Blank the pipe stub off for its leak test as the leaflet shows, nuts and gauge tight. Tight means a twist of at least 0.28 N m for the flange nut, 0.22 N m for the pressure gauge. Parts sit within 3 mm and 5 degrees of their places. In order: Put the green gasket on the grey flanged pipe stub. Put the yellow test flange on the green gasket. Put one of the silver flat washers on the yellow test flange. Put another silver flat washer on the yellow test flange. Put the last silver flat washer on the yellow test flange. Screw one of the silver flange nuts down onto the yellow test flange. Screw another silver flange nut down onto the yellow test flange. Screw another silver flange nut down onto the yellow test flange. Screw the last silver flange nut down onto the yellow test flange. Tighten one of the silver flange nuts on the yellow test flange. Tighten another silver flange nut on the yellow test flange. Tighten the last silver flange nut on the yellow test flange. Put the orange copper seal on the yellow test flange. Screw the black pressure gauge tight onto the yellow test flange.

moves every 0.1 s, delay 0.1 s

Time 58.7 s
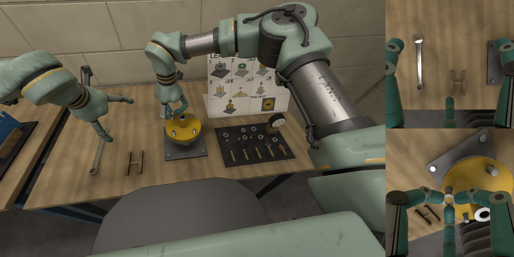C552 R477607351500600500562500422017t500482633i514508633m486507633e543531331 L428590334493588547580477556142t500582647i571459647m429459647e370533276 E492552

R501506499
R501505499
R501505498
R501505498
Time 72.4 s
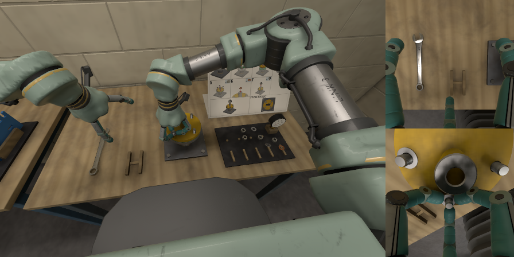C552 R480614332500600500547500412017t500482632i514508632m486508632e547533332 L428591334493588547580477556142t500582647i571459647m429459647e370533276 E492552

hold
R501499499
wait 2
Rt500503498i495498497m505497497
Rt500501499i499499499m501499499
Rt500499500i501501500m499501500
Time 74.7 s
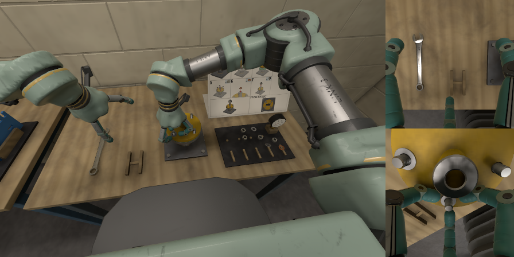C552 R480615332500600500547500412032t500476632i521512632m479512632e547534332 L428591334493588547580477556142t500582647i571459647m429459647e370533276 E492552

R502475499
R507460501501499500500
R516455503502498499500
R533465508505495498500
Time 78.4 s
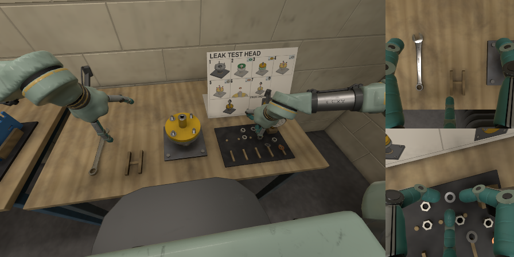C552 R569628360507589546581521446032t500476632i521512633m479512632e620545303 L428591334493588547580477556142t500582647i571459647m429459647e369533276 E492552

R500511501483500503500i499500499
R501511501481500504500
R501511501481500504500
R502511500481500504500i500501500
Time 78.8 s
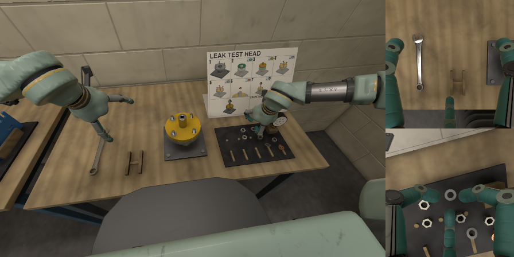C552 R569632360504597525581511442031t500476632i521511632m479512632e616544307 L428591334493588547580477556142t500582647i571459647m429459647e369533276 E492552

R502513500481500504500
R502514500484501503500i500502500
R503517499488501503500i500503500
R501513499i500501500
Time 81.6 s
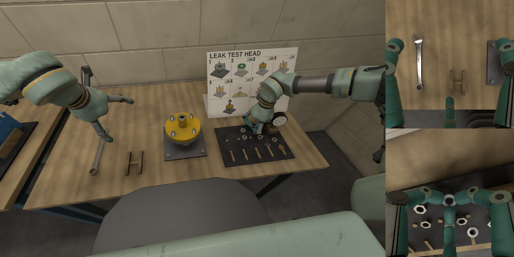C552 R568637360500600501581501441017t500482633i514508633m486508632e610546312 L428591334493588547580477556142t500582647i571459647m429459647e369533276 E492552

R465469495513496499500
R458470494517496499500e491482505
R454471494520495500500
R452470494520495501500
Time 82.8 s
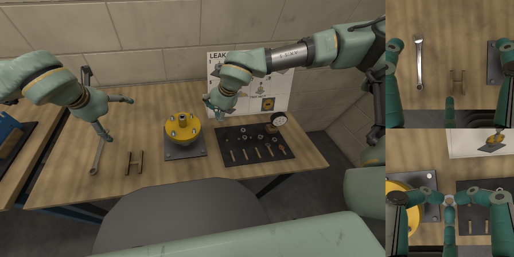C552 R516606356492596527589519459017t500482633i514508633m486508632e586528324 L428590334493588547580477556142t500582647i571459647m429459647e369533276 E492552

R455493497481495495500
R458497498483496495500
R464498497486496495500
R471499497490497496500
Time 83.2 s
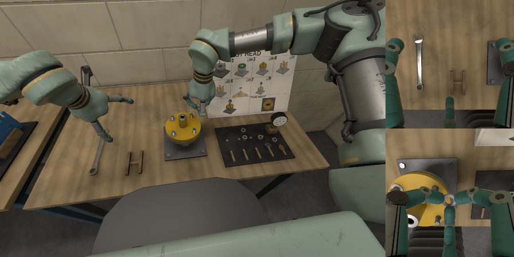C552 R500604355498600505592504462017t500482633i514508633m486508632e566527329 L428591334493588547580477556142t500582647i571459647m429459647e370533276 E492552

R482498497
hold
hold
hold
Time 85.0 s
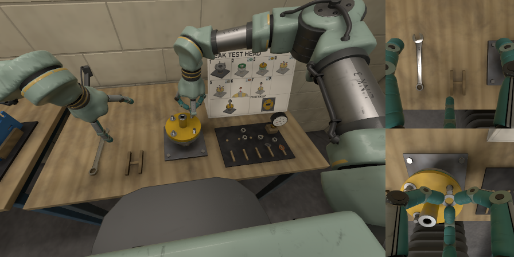C552 R496605354500600501593500463017t500482633i514508633m486508632e560528330 L428590334493588547580477556142t500582647i571459647m429459647e370533276 E492552

R501506499
R501506499
R502506498
R501505498
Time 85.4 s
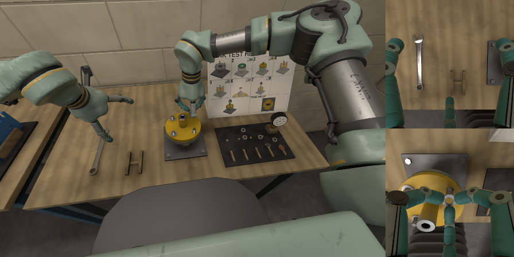C552 R496608354500600500593500463017t500482633i514508633m486508632e560530331 L428590334493588547580477556142t500582647i571459647m429459647e370533276 E492552

R501505499
R501505499
R501506499
R501506499
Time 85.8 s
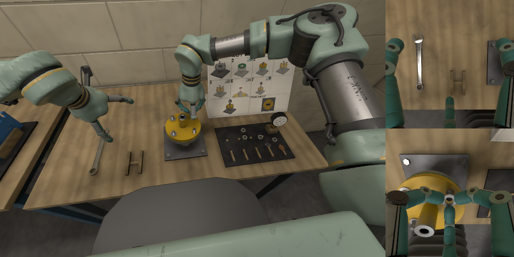C552 R496610354500600500593500463017t500482633i514508633m486508632e560531331 L428590334493588547580477556142t500582647i571459647m429459647e370533276 E492552

R501506499
R501505499
R501505499
R501505498
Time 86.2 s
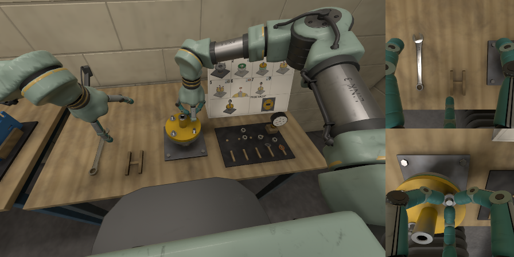C552 R496612354500600500593500463017t500482633i514508633m486508632e560533331 L428590334493588547580477556142t500582647i571459647m429459647e370533276 E492552

R501506498
R501505498
hold
R501500499
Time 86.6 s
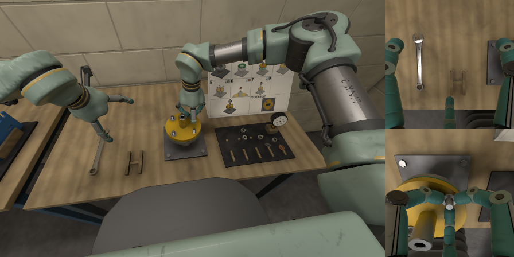C552 R496615354500600501593500463017t500482633i514508633m486508632e560534332 L428590334493588547580477556142t500582647i571459647m429459647e370533276 E492552

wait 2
Rt500503498i495498497m504498498
Rt500501500i499500500m501500500
Rt500499500i501501500m499501500
Rt500497500i502501500m497501500
Rt500495500i504502500m496502500
Rt500493500i506503500m494504500
Ri506503500m494504500
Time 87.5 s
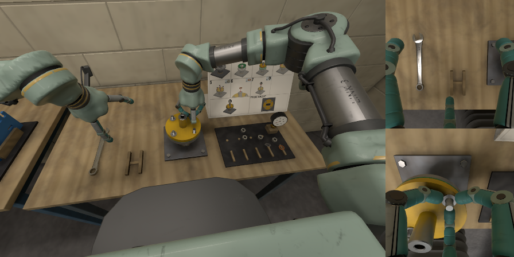C552 R496615354500600500593500463023t500479632i517509632m483509632e560534332 L428590334493588547580477556142t500582647i571459647m429459647e370533276 E492552

Rt500496500i504503500m495503500
Rt500497500i502501500m498501500
Rt500500501
hold
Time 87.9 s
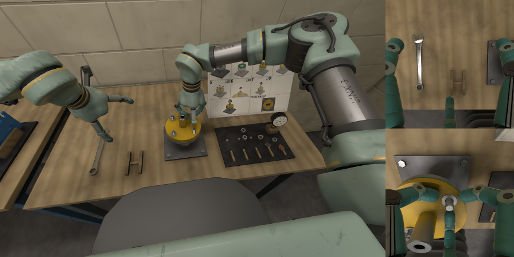C552 R496615354500600501593500463034t500474633i521512632m479512632e560534332 L428590334493588547580477556142t500582647i571459647m429459647e370533276 E492552

Rt500502500m501500501
Ri499500500
Rt500501500
R501497499t500501500
R501491499
R501481499
R501470499
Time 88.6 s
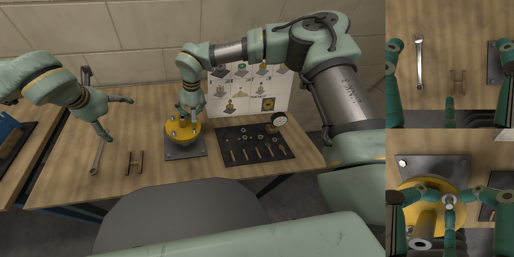C552 R496612354500600500593500463032t500476633i520512632m479512633e560533331 L428591334493588547580477556142t500582647i571459647m429459647e370533276 E492552

R501462499500500500500
R501458499
R501462499
R501476499
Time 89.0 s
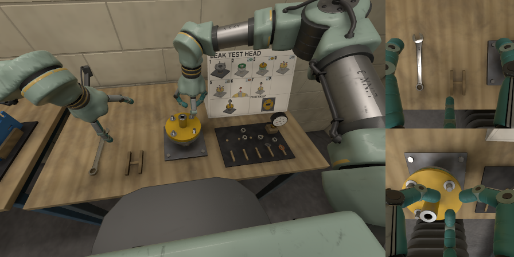C552 R496599354500600501593500463032t500476633i520512632m479512633e561524329 L428590334493588547580477556142t500582647i571459647m429459647e370533276 E492552

R501490499
hold
hold
hold
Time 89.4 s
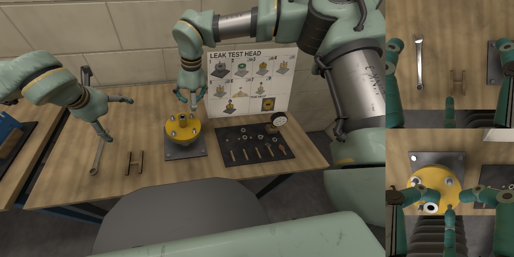C552 R496596354500600500593500463032t500476633i520512632m479512633e561523329 L428591334493588547580477556142t500582647i571459647m429459647e370533276 E492552

Rt500499501i501501501m499500501
Rt500489509i510506509m490505509
Rt500474514i527516516m473515515
Rt500455513i542524513m458524512
Rt500457506i539522505m461522505
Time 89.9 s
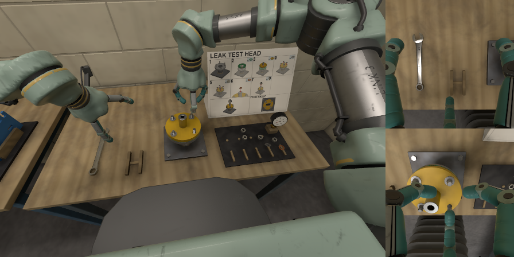C552 R496596354500600500593500463071t500458645i538522646m462522646e561523329 L428590334493588547580477556142t500582647i571459647m429459647e370533276 E492552

Rt500471499i525514498m475515498
Rt500486497
hold
hold
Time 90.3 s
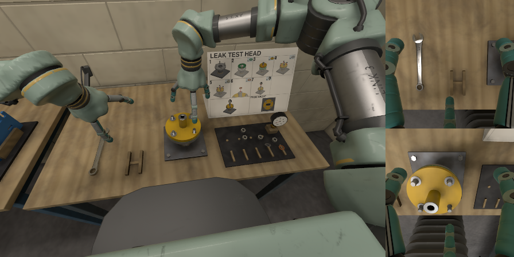C552 R496596354500600500593500463142t500420647i570540647m430541647e561523329 L428590334493588547580477556142t500582647i571459647m429459647e370533276 E492552

Rt500499500m499500500
hold
R504499498500499500500t500509500i494497500m507496500
R511499497500496501500t500513500i489494500m511494500
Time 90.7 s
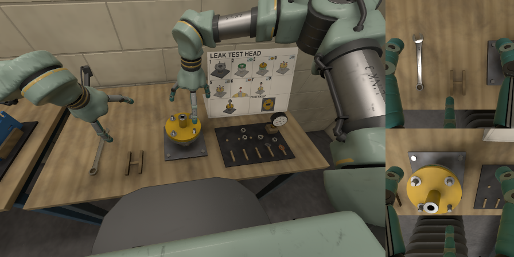C552 R496596354500600500593500463142t500421647i569540647m431540647e561523329 L428590334493588547580477556142t500582647i571459647m429459647e370533276 E492552

R519499495501494502500t500512500i490494500m510494500e520499497
R527498494503491504500t500508500i491494500m510494500e531498494
R533498492504489504500t500506500i490494500m510494500
R538499491506487504500t500505500i490494500m510494500
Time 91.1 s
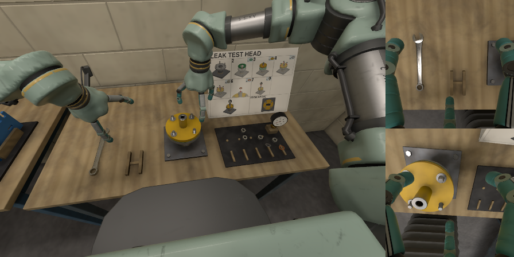C552 R503596353497600502596503471116t500434647i557533647m443533647e567522327 L428591334493588547580477556142t500582647i571459647m429459647e370533276 E492552

R541501489506486503500t500505500i490495500m510494500
R542503489507485502500t500506500i490495500m510494500
R542505489506485501500t500508500i490494500m510494500
R543508489506484500500t500509500i490494500m510494500
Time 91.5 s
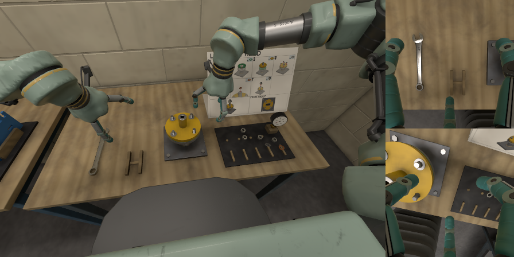C552 R519598349492599510599509492089t500442647i543525647m457525647e589523321 L428590334493588547580477556142t500582647i571459647m429459647e369533276 E492552

R544512489504484499500t500509500i490494500m510494500
R544515490502484497500t500508500i490494500m510494500
R544517490500485496500t500509500i489494500m511494500
R543518490497485496500t500512500i489494500m511494500
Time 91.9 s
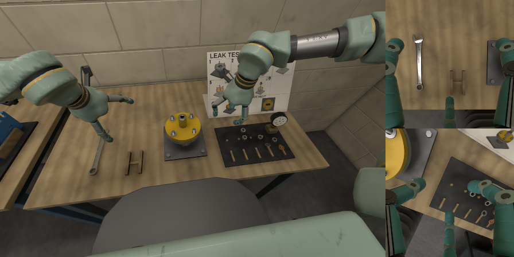C552 R535603346492599512599506512063t500453647i531518647m469518647e603526314 L428590334493588547580477556142t500582647i571459647m429459647e369533276 E492552

R542518490495486496500t500512500i489494500m511494500
R540518491493486495500t500512500i495497500m505497500
R538517492492486496500t500512500i495497500m505497500
R536515492490487497500t500512500
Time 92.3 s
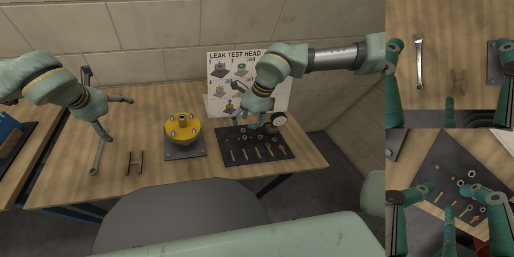C552 R550610343496600503595503530039t500469647i522513647m478513647e611530308 L428590334493588547580477556142t500582647i571459647m429459647e369533276 E492552

R535515493489487498500t500502499i494496498m506497498
R534514493489488498500t500502500i499499500m501499500e509512495
R533514493489488499500t500502499i498499499m502499499e508515496
R532514493488488500500t500507499i495497498m505497498e508519497
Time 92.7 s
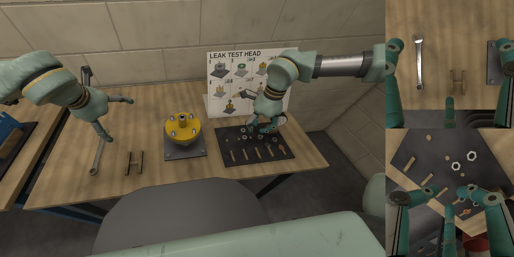C552 R563616341498599489590506544030t500474646i519511646m481511646e615534305 L428591334493588547580477556142t500582647i571459647m429459647e369533276 E492552

R532514492489488501500t500501500i501500500m499500500
R529513493490489501500t500502499i497499499m502499499
R526511494492491501500t500500501i503502502m497502502e504512498
R521509495494492501500i503502501e503513499
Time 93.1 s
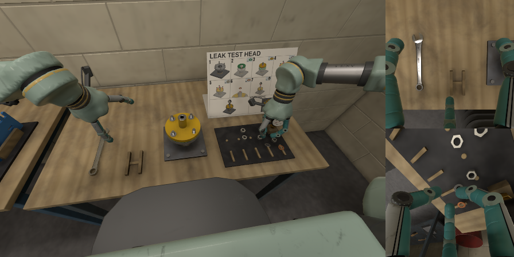C552 R574621338499597476583514554025t500478646i517510646m483510646e618539303 L428591334493588547580477556142t500582647i571459647m429459647e369534276 E492552

R516506496496494501500
Rm499501500
R503500498499499500500
hold
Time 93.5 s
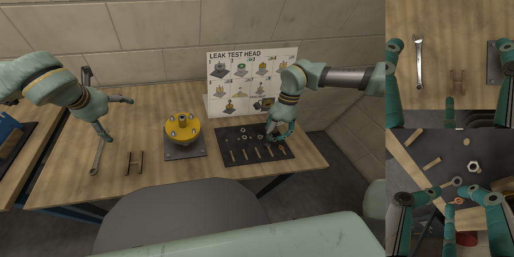C552 R578623337499596472579517558029t500478647i520512647m481511647e619541302 L428591334493588547580477556142t500582647i571459647m429459647e369533276 E492552

hold
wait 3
R498498499
hold
hold
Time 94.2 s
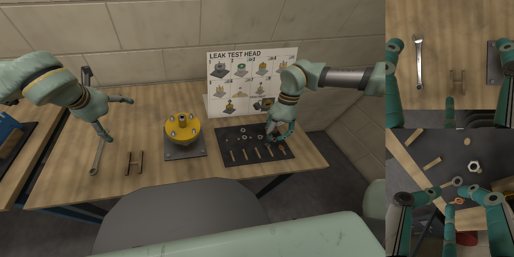C552 R577623337500596472580517558029t500478647i520512647m481511647e619541302 L428591334493588547580477556142t500582647i571459647m429459647e369533276 E492552

hold
R501506499
R502513500499500500500
R502520502
R502521502499500501500
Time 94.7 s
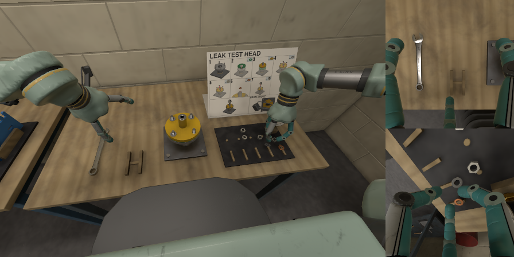C552 R578626338500596471579518558029t500478647i520512647m481511647e618543304 L428591334493588547580477556142t500582647i571459647m429459647e369533276 E492552

R502521501499500501500
R502519499
R501515498
R500510497
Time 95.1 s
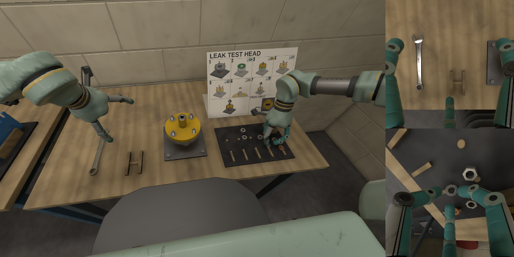C552 R579634338499595470579519558029t500478647i520512647m481511647e617547305 L428591334493588547580477556142t500582647i571459647m429459647e369533276 E492552

R499505497
hold
hold
R500500498
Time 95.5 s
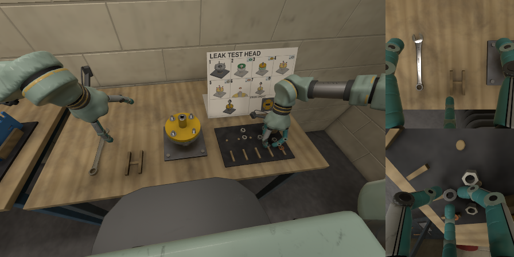C552 R579636338499595470579519558028t500478647i519511646m481511647e618548305 L428591334493588547580477556142t500582647i571459647m429459647e369533276 E492552

hold
Rt500505500i498498501m503498500
Rm504497500
Rt500505500i497498501m504497500
Rt500505500i497498501m504497500
Rt500505500i497498500m505497500
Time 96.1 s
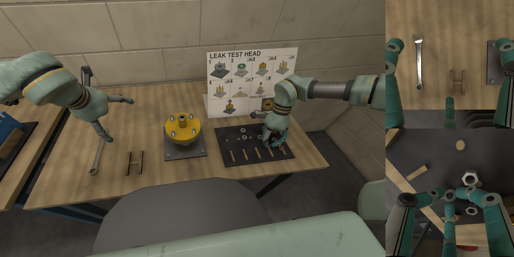C552 R579636338499595470579519558019t500483647i515509646m484509647e618548305 L428591334493588547580477556142t500582647i571459647m429459647e369534276 E492552

Rt500505500i496498500
Rt500500499i496497500m500500499
Rt500499499i496497500m500500499
Rt500504498i497498498m504498498
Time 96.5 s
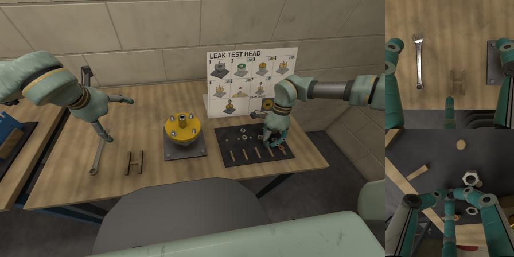C552 R579636338499595470579519558014t500486647i513507647m486508647e618548305 L428591334493588547580477556142t500582647i571459647m429459647e369533276 E492552

Rt500508498i495497497m509495497
Ri494497496m509495496
Rt500506498i493496496m509496496
hold
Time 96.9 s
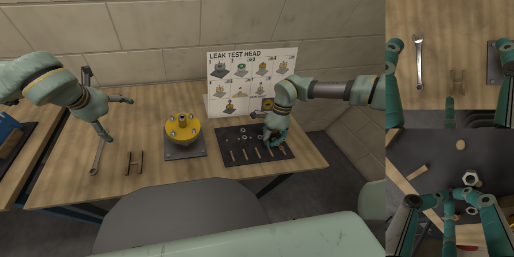C552 R579636338499595470579519558009t500490646i512507647m489506646e618548305 L428591334493588547580477556142t500582647i571459647m429459647e369533276 E492552

Rt500505497i491495495m509495496
R500499499t500506497i490494494m510495495
R500492500t500507496i489494493m511494494
R497484501
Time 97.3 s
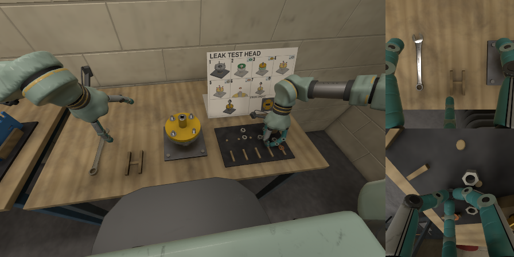C552 R579636338499595470579519558009t500490646i512507647m489506646e618548305 L428591334493588547580477556142t500582647i571459647m429459647e369534276 E492552

R487475501505500499500t500506497i491495495m509496495
R475471499510500498500t500505497i493496496m508497496
R465471497516500497500
R460473496520500498500
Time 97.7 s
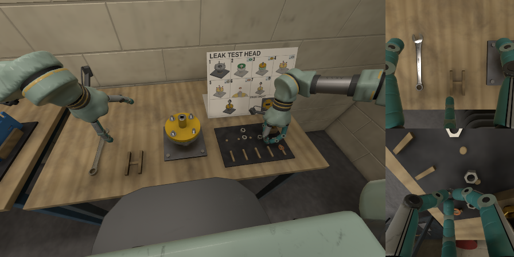C552 R573628338500597477580514559009t500489646i512507646m488505646e618543304 L428591334493588547580477556142t500582647i571459647m429459647e369533276 E492552

R457475495522500499500t500505498
R456475495522500501500
R453475495522500502500
R451473496521499504500
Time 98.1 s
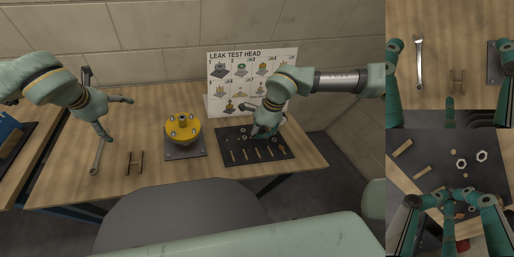C552 R558619338501600504580496560009t500489646i512507646m488505646e617540305 L428591334493588547580477556142t500582647i571459647m429459647e369533276 E492552

R447471496517499506500e477486519
R445470496512499507500
R443470496506499506500t500503498i496497498m505498498
R444472497500500505500t500497502i505502503m496503503
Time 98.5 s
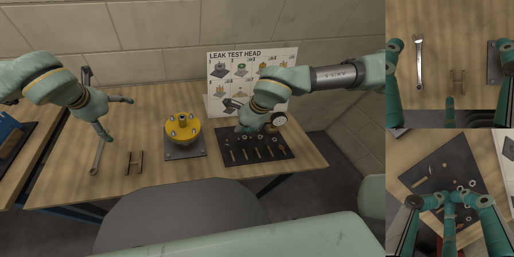C552 R538609337494597524579489560000t500492645i507504644m493504644e607534313 L428590334493588547580477556142t500582647i571459647m429459647e369533276 E492552

R461481497t500501502i501500503m500501503
R481491498m501500502
Rt500504501i497499501m503498501
Rt500504500i496498500m505497500
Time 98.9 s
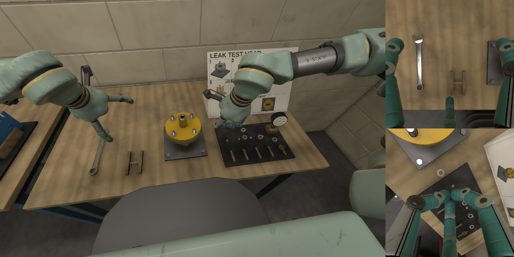C552 R526603336492597523580493560002t500493647i509505647m492505647e600531317 L428590334493588547580477556142t500582647i571459647m429459647e370533276 E492552

R501499499t500499500i499500500m500500499
R500504499500503501500t500489499i507504499m492504499
R498512500499508502500t500485499i512507499m487507499
R497520501499514503500t500487500
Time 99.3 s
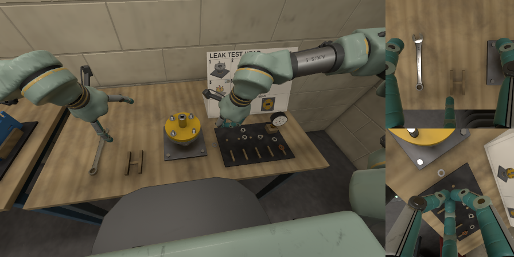C552 R526604336491597523581493558009t500487647i511506646m490506647e599533318 L428590334493588547580477556142t500582647i571459647m429459647e369533276 E492552

R497525502499517503500t500493500
R497527502499518504500
R497528501499519504500
R497527501499519504500
